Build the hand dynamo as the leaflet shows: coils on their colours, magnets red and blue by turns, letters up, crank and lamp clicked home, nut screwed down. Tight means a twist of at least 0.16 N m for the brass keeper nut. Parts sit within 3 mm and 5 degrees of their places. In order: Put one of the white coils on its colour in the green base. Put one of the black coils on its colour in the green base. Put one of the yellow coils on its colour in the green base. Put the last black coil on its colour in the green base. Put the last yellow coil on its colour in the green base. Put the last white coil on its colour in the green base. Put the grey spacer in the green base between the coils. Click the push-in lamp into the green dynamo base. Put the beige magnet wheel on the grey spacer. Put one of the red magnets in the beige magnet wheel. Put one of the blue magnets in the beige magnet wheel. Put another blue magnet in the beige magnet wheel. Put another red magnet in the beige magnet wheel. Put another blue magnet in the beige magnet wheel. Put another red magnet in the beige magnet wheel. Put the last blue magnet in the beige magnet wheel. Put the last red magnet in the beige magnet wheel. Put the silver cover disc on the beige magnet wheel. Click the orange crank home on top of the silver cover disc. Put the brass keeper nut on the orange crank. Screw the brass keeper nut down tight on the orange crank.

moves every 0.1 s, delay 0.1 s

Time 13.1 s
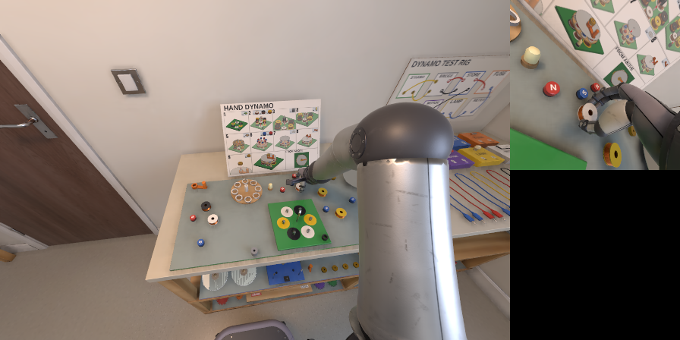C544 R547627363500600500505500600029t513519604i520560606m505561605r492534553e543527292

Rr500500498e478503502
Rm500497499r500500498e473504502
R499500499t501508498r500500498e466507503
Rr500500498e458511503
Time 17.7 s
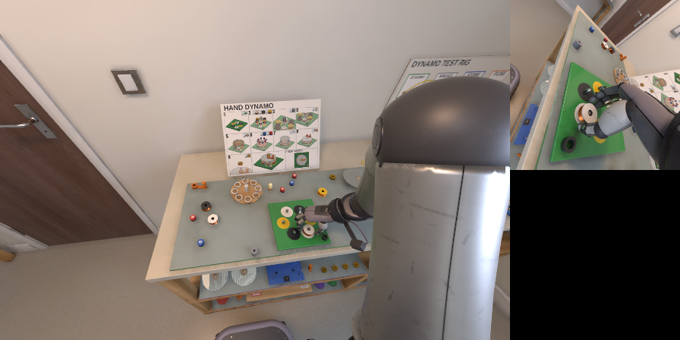C544 R545625316500600500408500538038t513514604i520565606m505565605r492535549e541518283

Rr500499505
hold
hold
R497492499
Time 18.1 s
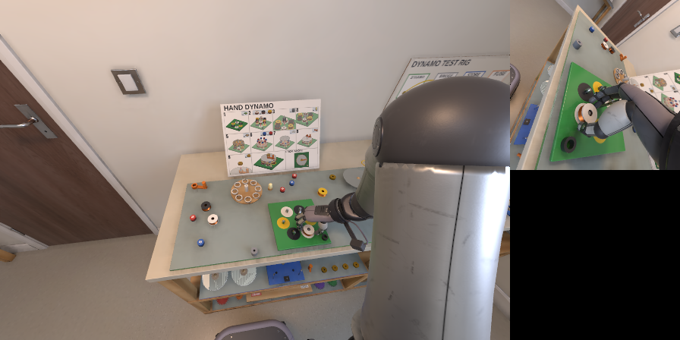C544 R545625316500600500408500538039t513514604i520565605m505565605r492534555e541518283

R495485498e494491488
R495484498e510487481
Re531488478
Re549491477
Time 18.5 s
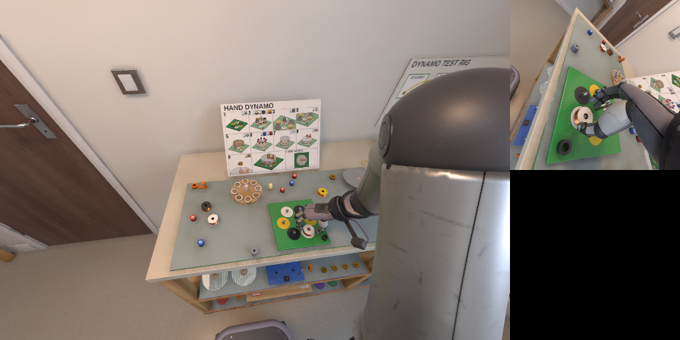C544 R544621316500600500408500538039t513514604i520565605m505565605r492534555e541516280

Re555496477
Re556500478
Re553504479
Re549508481
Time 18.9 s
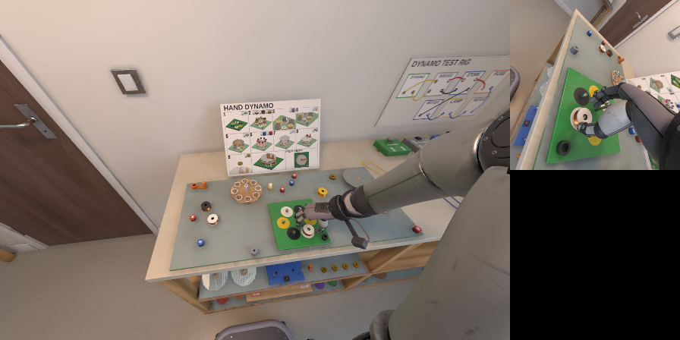C544 R544621316500600499408500538039t513514604i520565605m505565605r492534555e556514273

Rt500498500i500501500m500502500e544510482
R486494496e531506482
R467487492e511498483
R447484489e493491489
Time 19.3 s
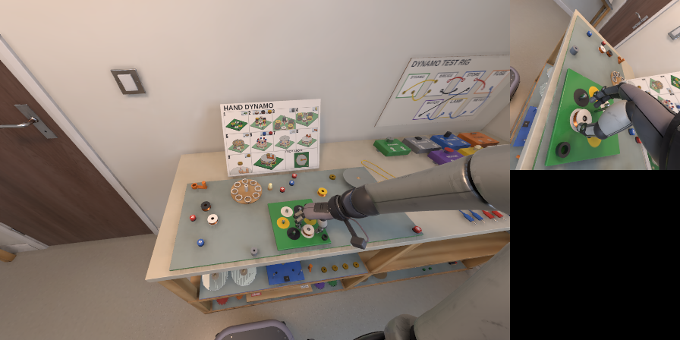C544 R542620315500600500408500538041t513513604i520566605m506567605r492534555e570516267

R434485489500501500500e483490497
R427489493500501500500e479494508
R426494497e477498517
R425497503500501500500e474502526
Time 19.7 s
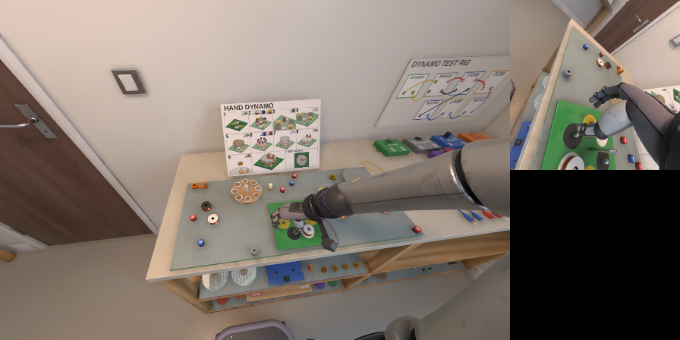C544 R523616313501600500408501539042t513512604i520566605m506567605r492534555e567514265

R425499508
R425501513
R426502518500501501500
R427504523
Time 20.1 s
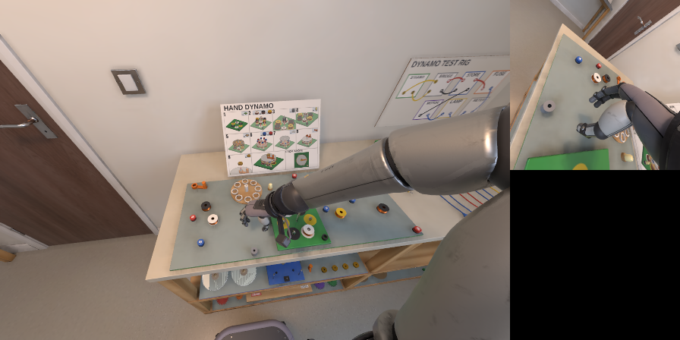C544 R500616315501600500408501540042t513512604i520566605m506567605r492534555e556514274

R429505528
R431507533501501501500
R433508537e433521517
R437510541501501501500e435527515
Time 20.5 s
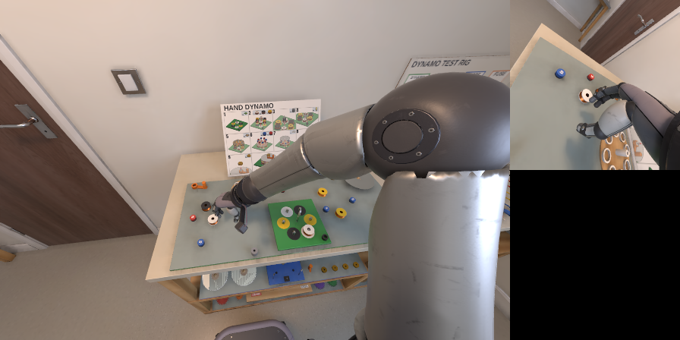C544 R478617324501600500409501541042t513512604i520566605m506567605r492534555e537517281

R442512544
R453513539
R466513531
R479510520e482521511
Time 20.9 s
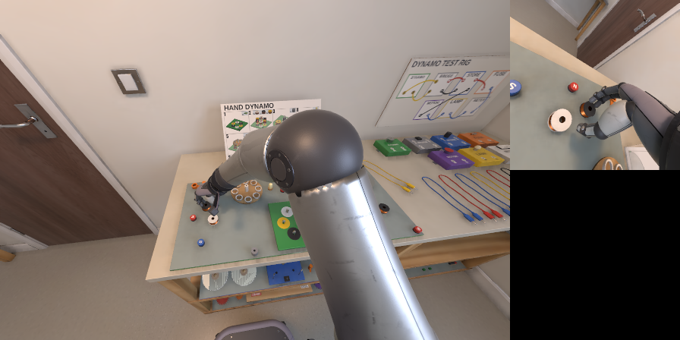C544 R461621336501600500409501542042t513512604i520566605m506567605r492534555e517526285

hold
hold
hold
hold
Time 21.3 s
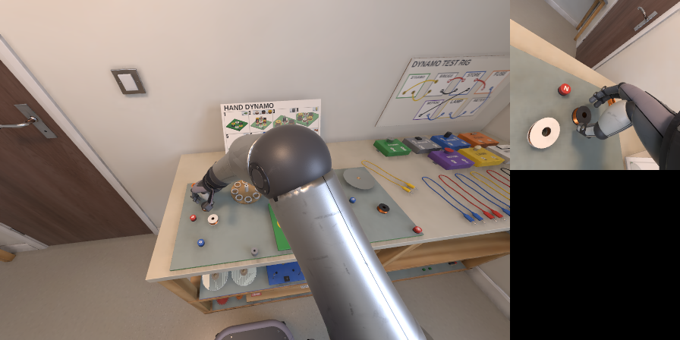C544 R457623340500600500409500542042t513512604i520566605m506567605r492534555e512531287

hold
hold
hold
R501500500
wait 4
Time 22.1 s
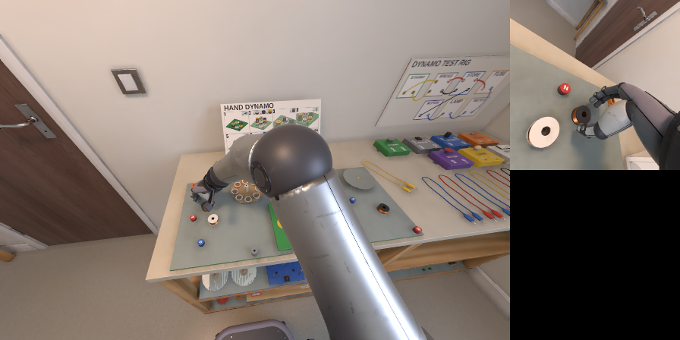C544 R457623340500600500409500542042t513512604i520566605m506567605r492534555e512531288

R500505499
R500510499t500502500i500498500m500497500
R500513499t500505500m500498500
R500511500t500502500m500498500
Rt500504500i499497500m500498500
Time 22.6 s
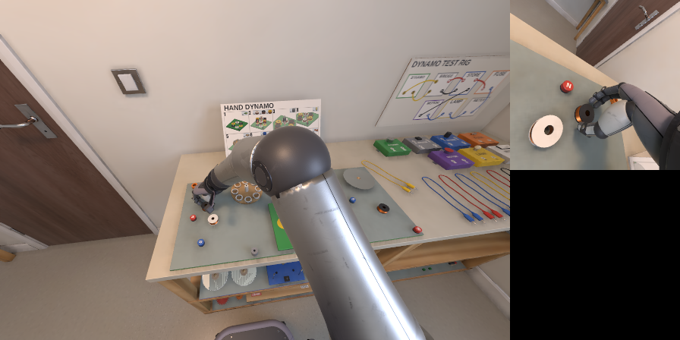C544 R457626340500600500409500542038t513515604i520565606m505565605r492534555e513532289

Rt500499500i500499500m500499500
R499501499t500499500
Rt500503500i500495500m500496500
Rt500505500m500495500
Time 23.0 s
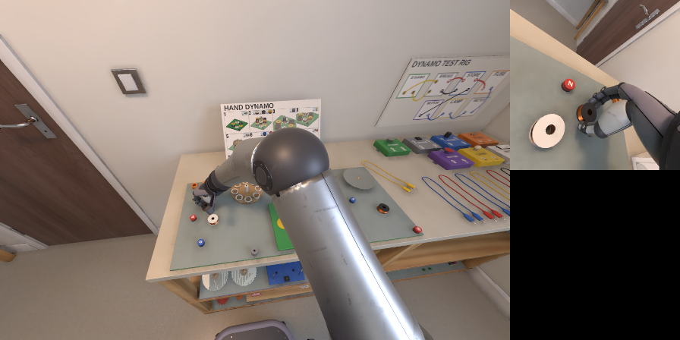C544 R457628340500600500409500542036t513515604i520563606m505564605r492534555e513533290

Ri500494500m500495500
Rt500499500i500499500m500495500
Rt500502500i500498500m500499500
Rt501507499i499496499m500498499r500500499
R501498499t501512498i499495499m500498499r500500497
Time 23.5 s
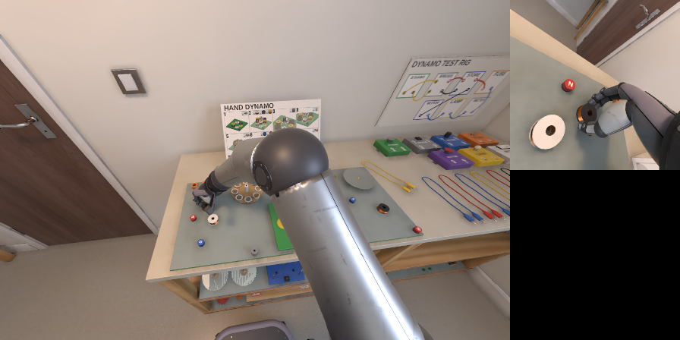C544 R457628340500600500409500542031t512516605i520559606m505559606r492534555e513533290

R503492499t501511498
R507485497i500494499m500496499
R521478492500501500500r500500498
R537476487r500500498
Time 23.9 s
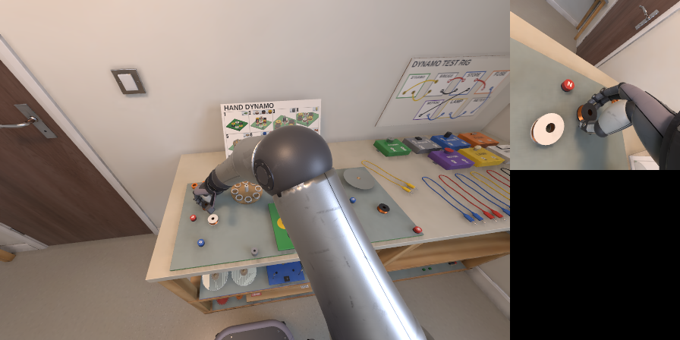C544 R459625340500600500409500542029t513518605i520559606m506559605r492534552e513532289

R552478482500502500500r500500498e549470491
R561482478
R565487476500502500500r500500498
R566490475
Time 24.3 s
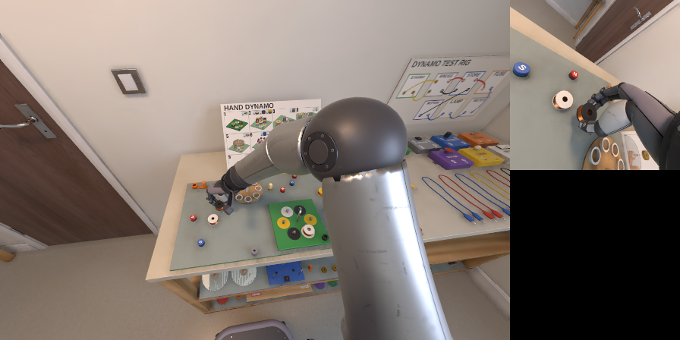C544 R474619335500600501410500543028t513518605i521559606m506559605r492534550e526523286

R567493475499502500500
R567495475r500501499
R568498475499502500500e557491478
R567499475e554494474
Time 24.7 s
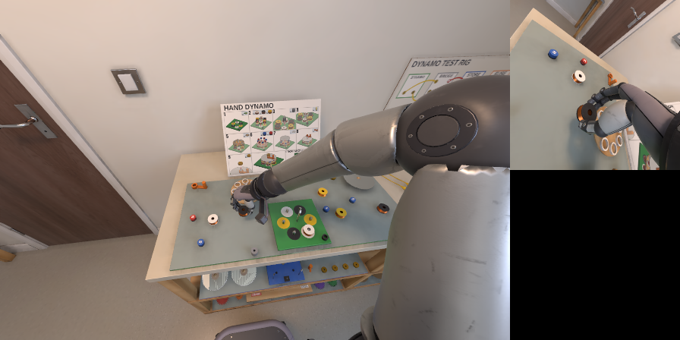C544 R495616328500600500411499545028t513518605i521559606m506559605r492534548e546518282

R567501475500502499500e550496471
R567502475r500501499e544497469
R565505476500502499500
R561507478
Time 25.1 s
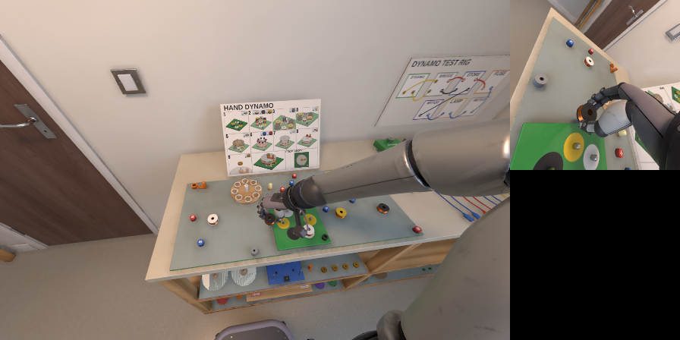C544 R516617320499600501412499547028t513518605i521559606m506559605r492535547e563516274

R549510482499502499500
R535510487e512502489
R520508492e504501496
Re500500499
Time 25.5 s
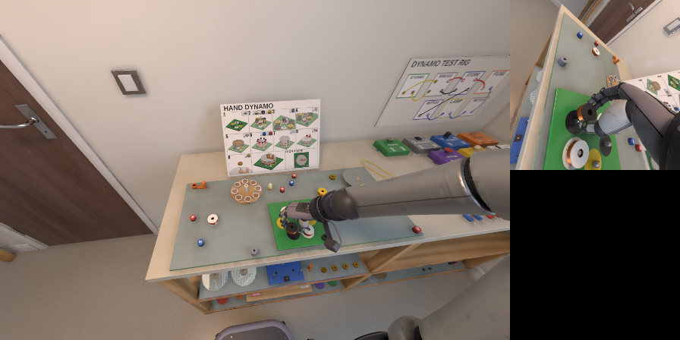C544 R531620315499600500412499548028t513518605i521559606m506559605r492536547e572517266

hold
hold
hold
hold
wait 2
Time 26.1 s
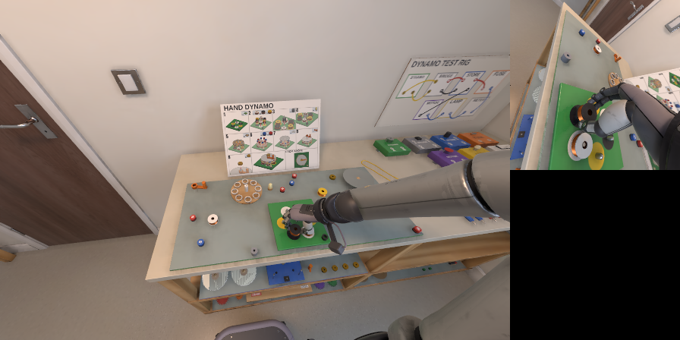C544 R533621315500600500413500549028t513518605i521559606m506559605r492536547e573517266

R498499501
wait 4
R499500500
R499501500
R499503501
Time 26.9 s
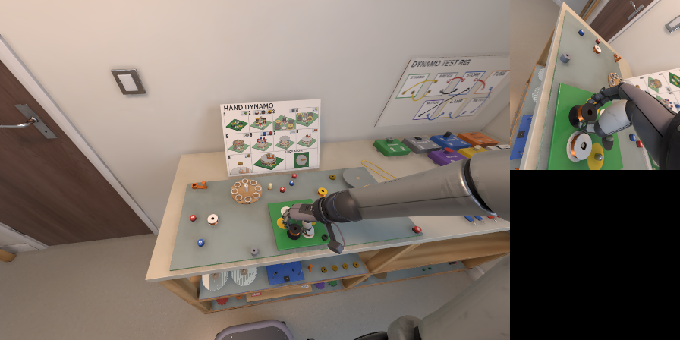C544 R533621315500600500413500549028t513518605i521559606m506559605r492536547e572517266

R499505501
R499507500
R500507500
R499507500
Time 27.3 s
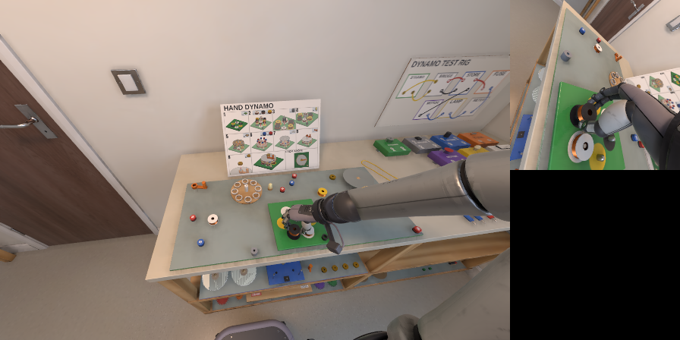C544 R533622315500600500413500549028t513518605i521559606m506559605r492536547e573518268

R499507500
R499507500t501506499i499496499m500498499
Rt500501500i500499500m500499500
Rt500499500i500501500m500501500
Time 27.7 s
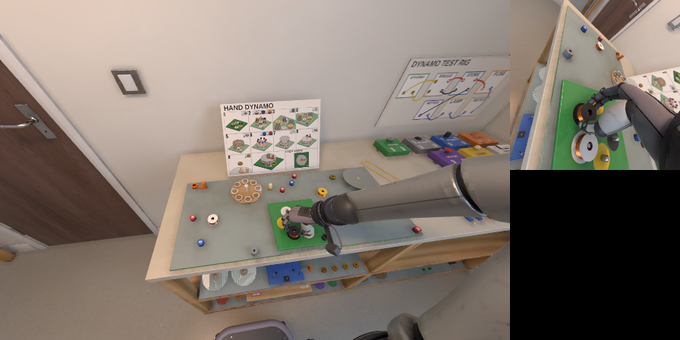C544 R533625315500600500413500549029t513517605i521559606m506559605r492536547e575520269

Rt500498500i500503500m500503500
Rt500497500i500504500m500504500
Rt500496500i500507500m500505500r500499501
Rt500497500i500504500r500499504
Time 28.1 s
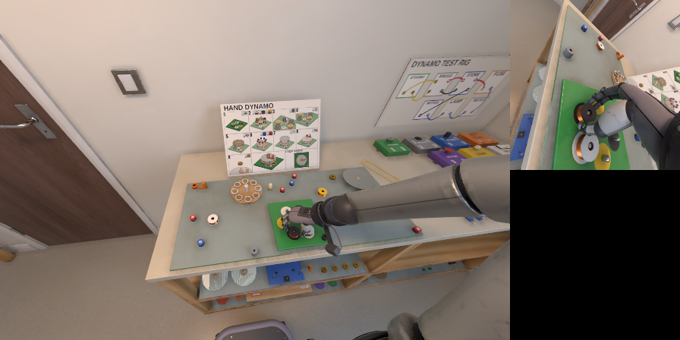C544 R533625315500600500413500549035t513515605i521562606m506562605r492536547e576521270

Rt500499500r500498505
Ri499500500r500499505
Rt500501500r500499505
hold
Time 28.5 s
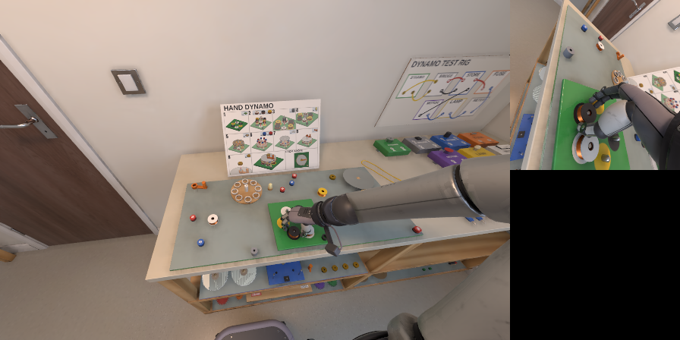C544 R533625315500600500413500549040t513513605i520566606m506565605r492534553e576521270

hold
R501493498500501500500
R506486496500502500500t500499500i500501500m500502500
R520483490500506500500e483480477
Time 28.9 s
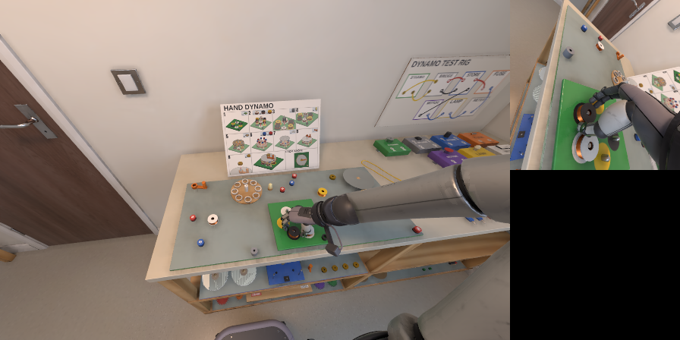C544 R533624315500600500413500549039t513513605i520566606m506565605r492533555e576520269

R535483484499510500500e464472478
R551486485500516500500e457474483
R560489490500521500500e457480493
R565493502501524500500e465491508
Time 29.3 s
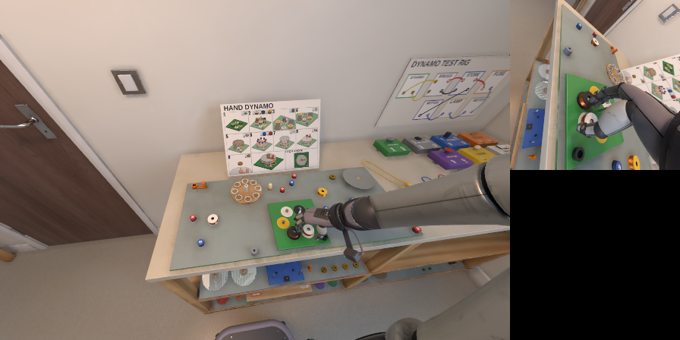C544 R544620311500600499419500558041t513513605i520566606m506567605r492533555e568513263

R566496513501526500500e471500523
R563500527501526499500e474509539
R556503538500526499500e480516545
R546506547500523499500
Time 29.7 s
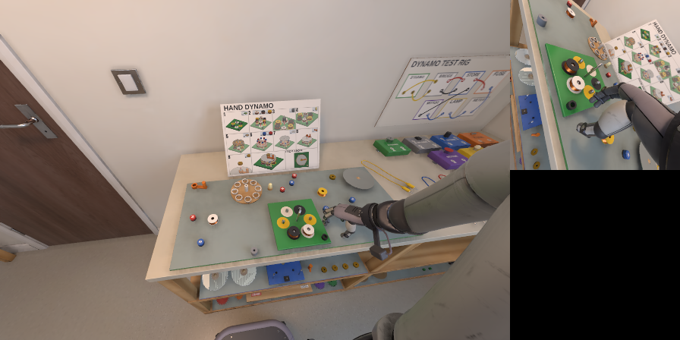C544 R565618315499600500438499579041t513513605i520566606m506567605r492533555e558512268

R536509551500521499500
R525511545500516499500
R515512534500511499500
R506509520501506500500
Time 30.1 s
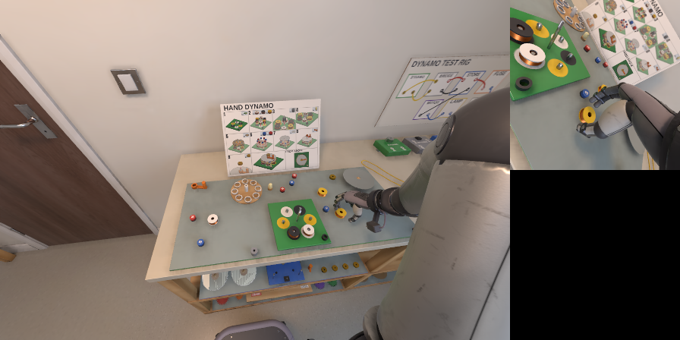C544 R577621330500600500456500590042t513513605i520566606m506567605r492533555e555518280

R502505510501503500500
R500502503
hold
hold
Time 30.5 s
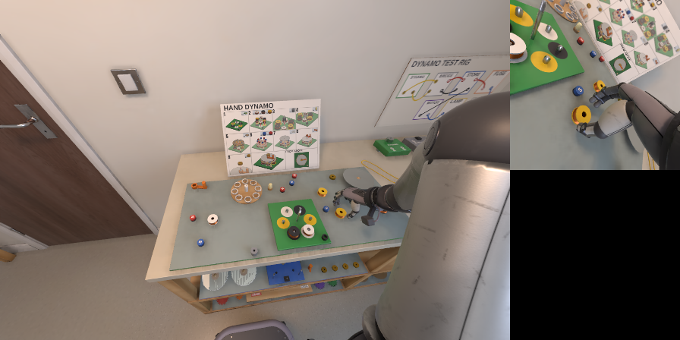C544 R578623334500600500460500592041t513513605i520566606m506567605r492533555e557521283

hold
R499505500
R499510500t500501500i500498500
R499513500t500506499i500496499m500497499
R499511500t500502500i500498500m500497500
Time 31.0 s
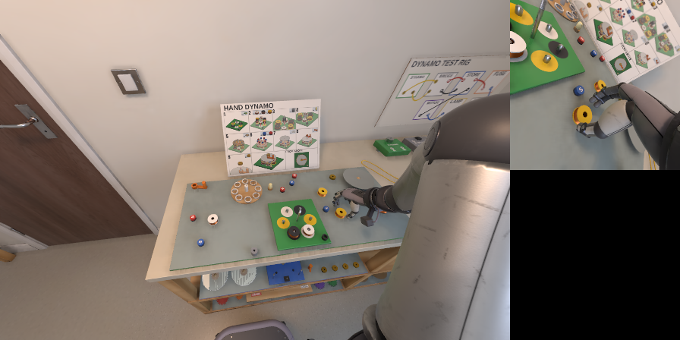C544 R578625334500600500460500592041t513513605i520566606m506567605r492533555e558521284

Rt500504500i500497500
Rt500499500i500501500
R499500499
Rt500504500i500495500m500496500
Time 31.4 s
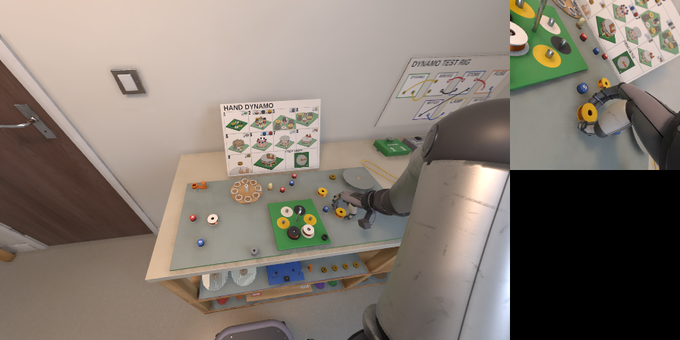C544 R578627334500600500460500592035t513516604i520563606m506564605r492533555e559523285

Ri500495500m500495500
Ri500495500m500495500
Rt500501500i500498500m500499500
Rt500505499i500497499m500498499
Rt500510498i499495499m499496499r500500498
